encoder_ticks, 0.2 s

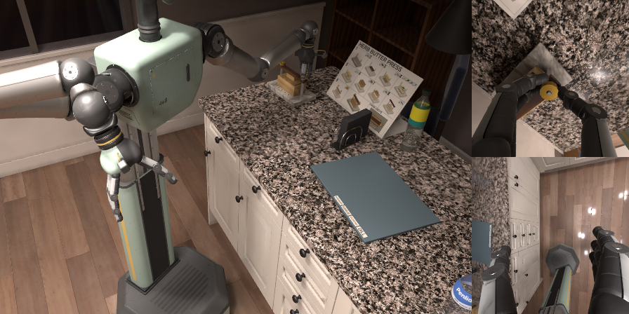R joints 39 114 -4 138 -75 26 -104, 379 -385 451, 43 8 -90, -38 -89 -26, 126, tips 0 -75 145, 23 74 147, 0 74 147, -23 74 147. L joints 8 46 81 59 -9 -106 36, 153 856 140, 0 0 -100, 36 -93 0, 23, tips 0 19 145, 23 -12 144, 0 -22 147, -23 -85 142. Torso joints 920. Base. Camera 989 -879 1187, -45 63 -63, 81 58 1
2496,3345,2001,3623,1194,2349,863,126,0,-75,145,23,74,147,0,74,147,-23,74,147,2144,2566,2975,2724,1945,847,2452,23,0,19,145,23,-12,144,0,-22,147,-23,-85,142,920,0,0,2048

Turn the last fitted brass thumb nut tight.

2491,3345,2004,3622,1195,2348,864,126,0,-75,145,23,74,147,0,74,147,-23,74,147,2156,2571,3009,2713,1815,849,2258,8,0,11,142,23,-12,145,0,-9,143,-23,-80,144,920,0,0,2048
